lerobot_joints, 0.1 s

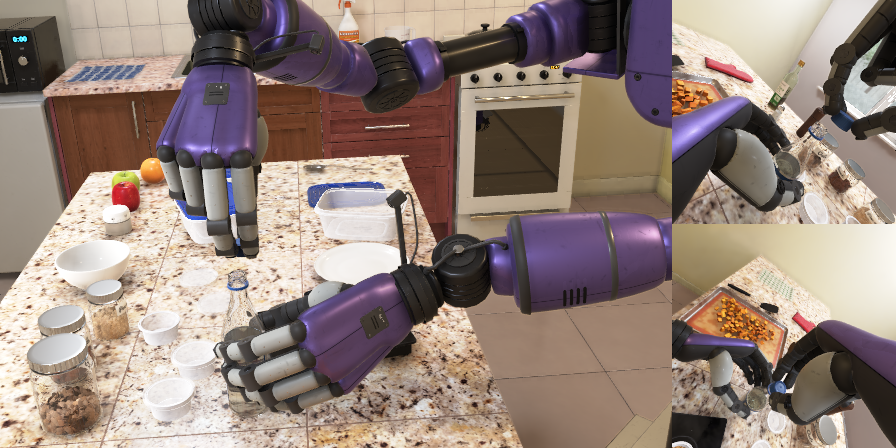R joints 80 29 -41 56 70 -83 -25, 1004 -398 286, 0 0 -100, 76 65 0, 20, tips 27 59 216, 41 105 218, 11 105 219, -17 75 98, -39 74 89. L joints 70 -17 -81 35 1 -24 146, 1024 -383 127, 33 -87 -38, -93 -36 0, 69, tips 26 -34 217, 37 -130 220, 7 -130 219, -22 -127 212, -48 -130 191. Torso joints 543. Camera 1606 408 740, -64 -65 -41, -70 71 -4
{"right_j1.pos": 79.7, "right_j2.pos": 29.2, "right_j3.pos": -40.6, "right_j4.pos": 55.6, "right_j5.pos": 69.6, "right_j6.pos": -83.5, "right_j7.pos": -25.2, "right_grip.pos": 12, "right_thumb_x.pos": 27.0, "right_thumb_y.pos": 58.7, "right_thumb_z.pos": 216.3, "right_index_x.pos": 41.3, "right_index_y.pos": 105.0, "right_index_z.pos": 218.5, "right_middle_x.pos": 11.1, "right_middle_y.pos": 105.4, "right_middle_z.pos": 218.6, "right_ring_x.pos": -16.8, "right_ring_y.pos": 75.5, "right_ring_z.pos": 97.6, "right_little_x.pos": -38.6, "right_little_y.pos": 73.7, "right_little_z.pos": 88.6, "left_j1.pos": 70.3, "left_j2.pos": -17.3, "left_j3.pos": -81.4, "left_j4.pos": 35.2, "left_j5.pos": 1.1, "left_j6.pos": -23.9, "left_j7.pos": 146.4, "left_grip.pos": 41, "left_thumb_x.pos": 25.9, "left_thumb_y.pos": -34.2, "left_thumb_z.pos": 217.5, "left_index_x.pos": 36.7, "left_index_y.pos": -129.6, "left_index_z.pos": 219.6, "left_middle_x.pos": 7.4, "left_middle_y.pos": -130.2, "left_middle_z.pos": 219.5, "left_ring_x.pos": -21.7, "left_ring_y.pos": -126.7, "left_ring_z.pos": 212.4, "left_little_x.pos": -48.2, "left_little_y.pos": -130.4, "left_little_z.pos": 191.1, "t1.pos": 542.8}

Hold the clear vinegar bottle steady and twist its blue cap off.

{"right_j1.pos": 77.7, "right_j2.pos": 32.5, "right_j3.pos": -39.2, "right_j4.pos": 61.9, "right_j5.pos": 70.9, "right_j6.pos": -85.9, "right_j7.pos": -22.6, "right_grip.pos": 3, "right_thumb_x.pos": 28.0, "right_thumb_y.pos": 83.7, "right_thumb_z.pos": 208.3, "right_index_x.pos": 39.7, "right_index_y.pos": 93.0, "right_index_z.pos": 214.7, "right_middle_x.pos": 10.1, "right_middle_y.pos": 91.4, "right_middle_z.pos": 212.6, "right_ring_x.pos": -16.9, "right_ring_y.pos": 75.8, "right_ring_z.pos": 97.0, "right_little_x.pos": -37.9, "right_little_y.pos": 73.6, "right_little_z.pos": 88.8, "left_j1.pos": 70.0, "left_j2.pos": -16.2, "left_j3.pos": -81.2, "left_j4.pos": 37.1, "left_j5.pos": 0.8, "left_j6.pos": -24.7, "left_j7.pos": 146.4, "left_grip.pos": 59, "left_thumb_x.pos": 25.9, "left_thumb_y.pos": -18.2, "left_thumb_z.pos": 217.5, "left_index_x.pos": 36.7, "left_index_y.pos": -144.6, "left_index_z.pos": 219.6, "left_middle_x.pos": 7.4, "left_middle_y.pos": -145.2, "left_middle_z.pos": 219.5, "left_ring_x.pos": -21.7, "left_ring_y.pos": -145.6, "left_ring_z.pos": 212.4, "left_little_x.pos": -48.2, "left_little_y.pos": -149.4, "left_little_z.pos": 191.0, "t1.pos": 542.8}
